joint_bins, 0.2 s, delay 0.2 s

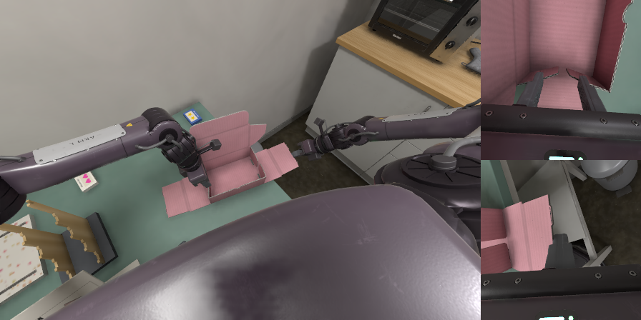R joints 51 86 -103 94 -11 21 110, 387 -397 835, 38 48 -79, -7 -84 -54, 0. L joints 78 14 -102 90 -66 -8 70, 418 -44 902, -1 -17 -99, -100 7 0, 50. Torso joints 820. Base. Head -26 60. Camera 110 -32 1514, 45 -21 -87, -43 -90 0

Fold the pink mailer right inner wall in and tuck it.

139 138 144 156 95 107 134 0 128 128 128 128 128 128 128 119 128 128 128 128 128 128
